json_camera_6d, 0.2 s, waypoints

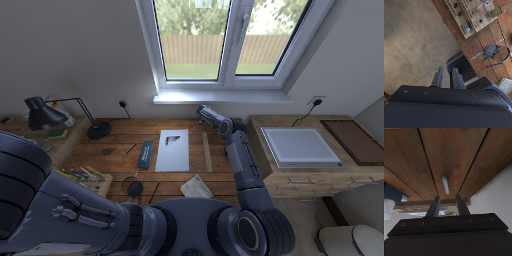R 221 -16 951, 70 40 58, -9 -76 64, 38. L -474 338 365, 0 64 77, 64 -59 49, 23. Base. Head 0 50. Camera 781, 0 -64 -77
{"right": {"position": [0.221, -0.016, 0.951], "rotation": [-0.703, 0.506, 0.499, -0.094, -0.762, 0.640], "gripper": 0.038}, "left": {"position": [-0.474, 0.338, 0.365], "rotation": [-0.766, -0.493, 0.412, 0.642, -0.586, 0.494], "gripper": 0.023}, "base": [0.000, 0.000, 0.000], "head": [0.000, 0.871]}

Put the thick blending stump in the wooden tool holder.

{"right": {"position": [0.243, -0.001, 0.967], "rotation": [-0.702, 0.516, 0.491, -0.111, -0.760, 0.640], "gripper": 0.026}, "left": {"position": [-0.474, 0.338, 0.365], "rotation": [-0.766, -0.493, 0.411, 0.642, -0.586, 0.494], "gripper": 0.023}, "base": [0.000, 0.000, 0.000], "head": [-0.001, 0.872]}
